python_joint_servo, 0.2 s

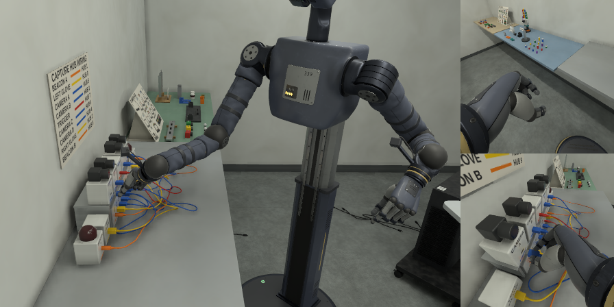R joints 32 4 -12 62 -40 -101 149, 592 -365 137, 45 -41 -79, -68 -73 -1, 1, tips 16 34 124, 16 59 126, 6 40 64, -9 38 59, -20 38 54. L joints -50 16 50 137 71 -62 10, 265 371 241, 19 -49 -85, -93 -36 0, 17, tips 15 -24 124, 15 -69 126, 6 -43 74, -9 -40 66, -21 -39 60. Torso joints 908. Base. Camera 1180 630 776, -69 -60 -40, -67 74 5
right.servo_j([0.551, 0.073, -0.216, 1.086, -0.703, -1.767, 2.596])
right.gripper.move(0.001)
right.move_thumb(0.016, 0.034, 0.124)
right.move_index(0.016, 0.059, 0.126)
right.move_middle(0.006, 0.040, 0.064)
right.move_ring(-0.009, 0.038, 0.059)
right.move_little(-0.020, 0.038, 0.054)
left.servo_j([-0.866, 0.280, 0.876, 2.390, 1.245, -1.089, 0.179])
left.gripper.move(0.017)
left.move_thumb(0.015, -0.024, 0.124)
left.move_index(0.015, -0.069, 0.126)
left.move_middle(0.006, -0.043, 0.074)
left.move_ring(-0.009, -0.040, 0.066)
left.move_little(-0.021, -0.039, 0.060)
torso.move(0.908)
base.move(0.000, 0.000, 0.000)

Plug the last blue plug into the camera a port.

right.servo_j([0.561, 0.077, -0.212, 1.067, -0.700, -1.754, 2.597])
right.gripper.move(0.000)
right.move_thumb(0.021, 0.074, 0.102)
right.move_index(0.024, 0.019, 0.100)
right.move_ring(-0.010, 0.038, 0.058)
left.move_little(-0.021, -0.039, 0.059)
